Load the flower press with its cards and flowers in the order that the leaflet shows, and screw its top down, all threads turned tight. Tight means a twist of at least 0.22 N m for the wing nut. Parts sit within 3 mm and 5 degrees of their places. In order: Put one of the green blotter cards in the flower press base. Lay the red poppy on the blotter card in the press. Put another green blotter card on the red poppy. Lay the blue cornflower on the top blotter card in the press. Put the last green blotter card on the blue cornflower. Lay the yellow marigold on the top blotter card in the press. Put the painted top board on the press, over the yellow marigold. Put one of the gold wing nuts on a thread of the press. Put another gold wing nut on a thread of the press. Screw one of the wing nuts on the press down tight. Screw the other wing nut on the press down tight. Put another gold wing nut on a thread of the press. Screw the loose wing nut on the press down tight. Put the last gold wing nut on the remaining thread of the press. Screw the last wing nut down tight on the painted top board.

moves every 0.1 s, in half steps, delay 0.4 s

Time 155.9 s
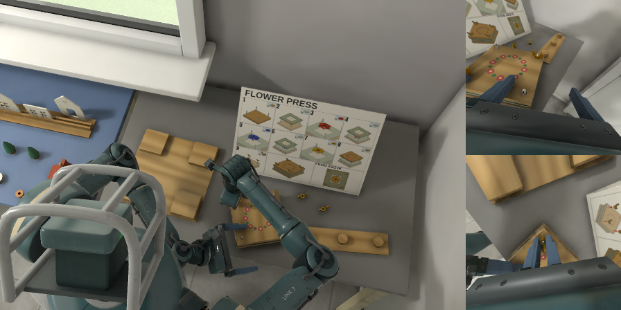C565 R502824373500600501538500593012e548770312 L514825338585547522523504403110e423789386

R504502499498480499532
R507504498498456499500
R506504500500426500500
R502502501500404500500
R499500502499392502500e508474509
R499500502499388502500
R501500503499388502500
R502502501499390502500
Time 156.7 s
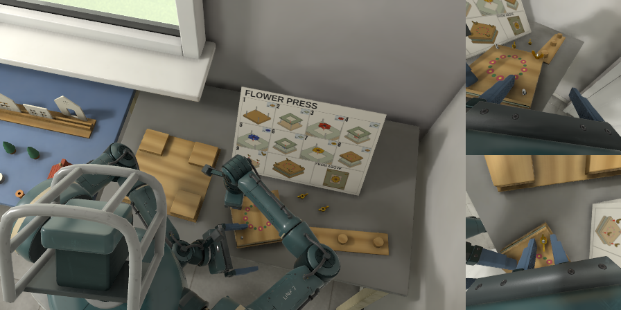C565 R503825373500600500499500600037e549768312 L514825338585547522523504403110e423789386

R500502500499390502500e505478506
R502500501502390501500
R499500502502388501500
R500502500499388502500
R500500500499390502500e502480507
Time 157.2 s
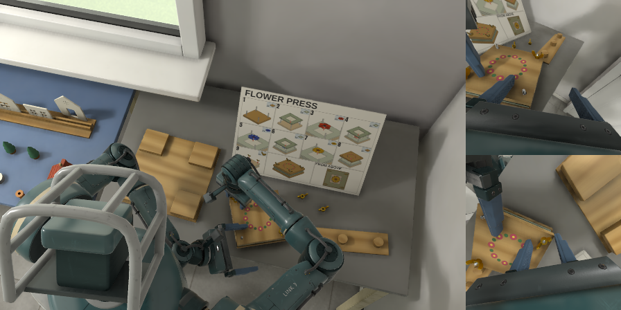C565 R503825373500600500421500561044e550764314 L514825338585547522523504403110e423789386

R502500501500390500500
R501500503500390500500
R499502502499388502500
R502500501499388502500e500484506
R502502501500390500500
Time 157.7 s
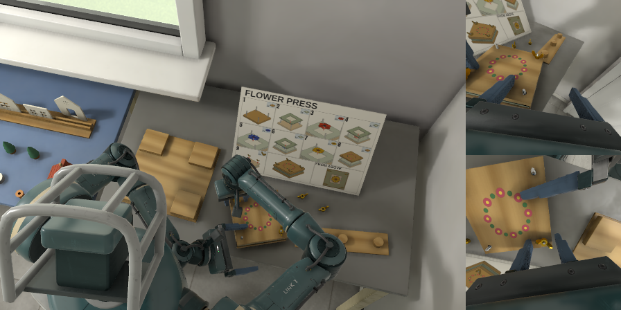C565 R503825373500600500410500456044e552757315 L514825338585547523524504403110e423789386

R500502500502390501500
R500500500499388502500
R502500501499388502500e501482504
R501502503499390502500
R500500500500390500500
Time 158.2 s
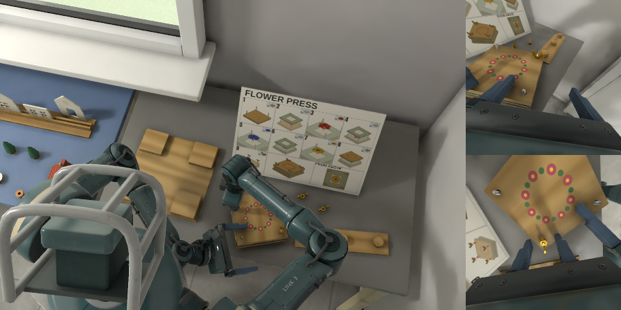C565 R503825373500600500490500401044e552754317 L514825338585547523524504403110e423789386

R500502500500390500500
R502500501501388503500e501486503
R502500501501388503500
R502500501500390500500
R500502500500394500500
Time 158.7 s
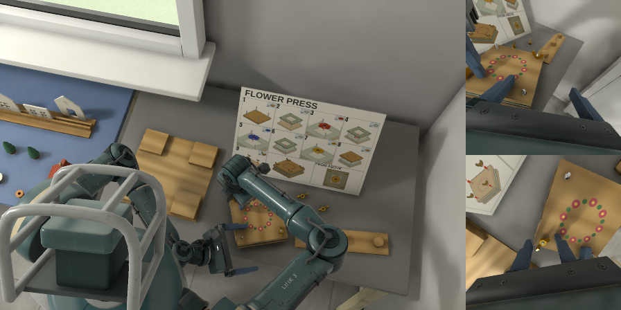C565 R503825372500600500572500431044e552751318 L514825338585547523524504403110e423789386

R501502503499414502500
R502502501499442502465
R502500501500488500500
R502500501500532500500e499496502
R501502503500572500500
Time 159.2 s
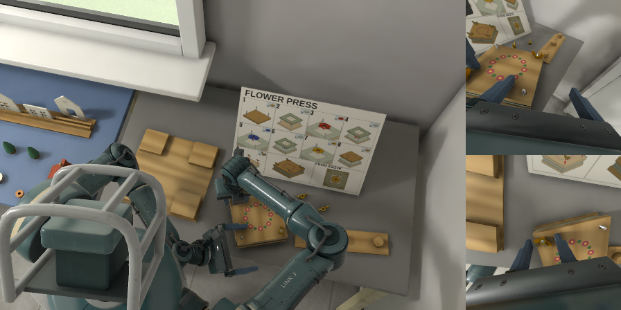C565 R503825372501600500597499524044e551749318 L514825338585547523524504403110e423789386

R499502502500598500500
R502502501501608498500
R504502501499610497500e501506498
R504502501498612499500
R504502501498612499500
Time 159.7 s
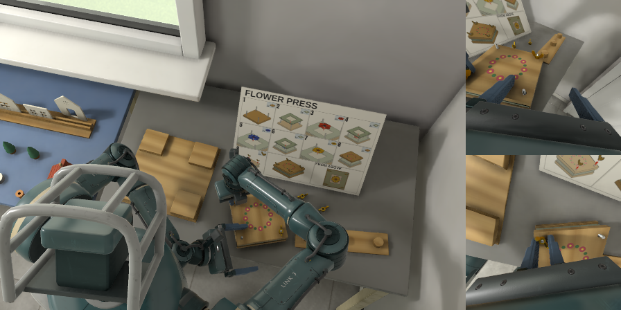C565 R503825372500600500597500523014e552749318 L514825338585547523524504403110e423789386

R504502501499612497500
R504502501499612497500e501506496
R504502501499612497500
R504502499499610497500
R504502499499610497500
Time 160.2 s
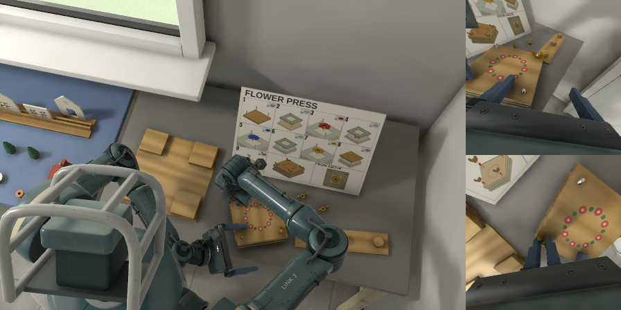C565 R503825373499600500564500423012e552752317 L514825338585547522523504403110e423789386

R504502499499612497500
R504502499498612499500e499512497
R504502499498612499500
R504502499499612497500
R504502499499612497500e499512496
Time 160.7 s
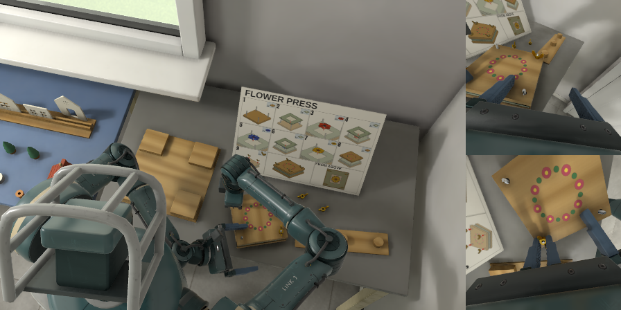C565 R502825373500600500479500402012e552755316 L514825338585547522524504403110e423789386

R504502499498610499500
R504502499498610499500
R504502499498612499500
R504502499498612499500e497516495
R504502499498612499500
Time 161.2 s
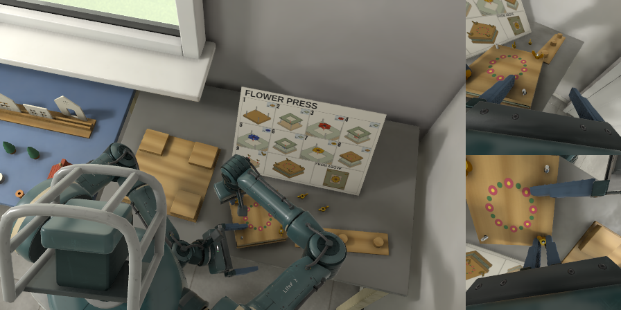C565 R503825373500600501403500476012e551759315 L514825338585547522523504403110e423789386

R503502499499612497500
R503502499499610497500
R503502499498610499500e495518494
R503504499498612499500
R503504499498608499500
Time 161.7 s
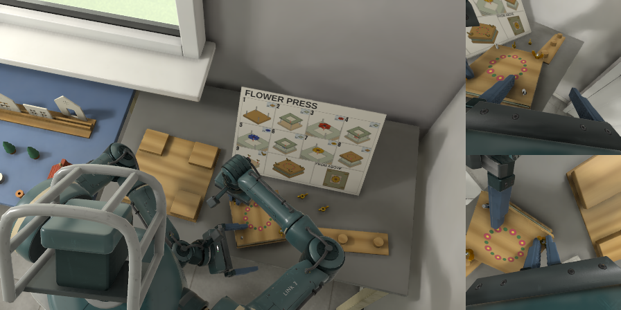C565 R503825373500600500422499562012e551763314 L514825338585547522523504403110e423789386

R503504499500586500500
R503504499500560500500e497510497
R503504499498532499500
hold
hold
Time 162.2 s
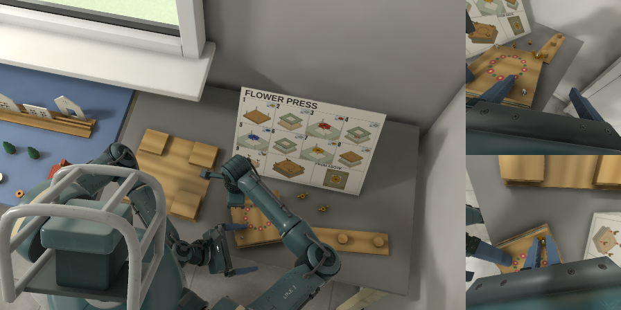C565 R503825373500600500519500598012e549770312 L514825338585547522523504403110e423789386

R504504499500478500532
R504504501500454500500
R499502502500424500500
R499500502500400500500e505476510
R499500502499388502500
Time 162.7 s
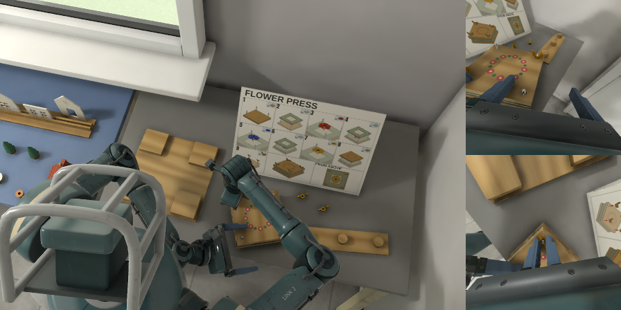C565 R503825373500600500538500592012e549770312 L514825338585547523524504403110e423789386

R502500501499386502500
R500500500499386502500
R500500500500388500500e506476508
R500502500500388500500
R501500503499386502500
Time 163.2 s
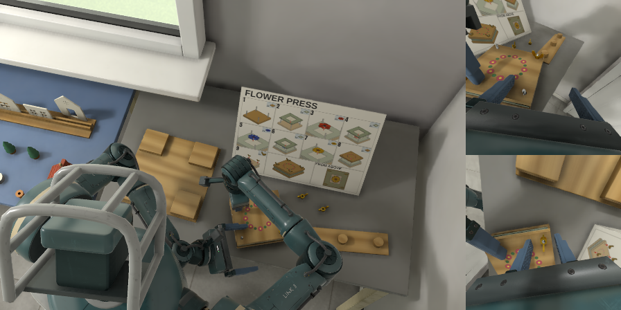C565 R503825373500600500459500591044e550765313 L514825338585547523524504403110e423789386

R499500502499386502500
R500500500500386500500e502478507
R500502500500386500500
R502500501499388502500
R502502501499388502500
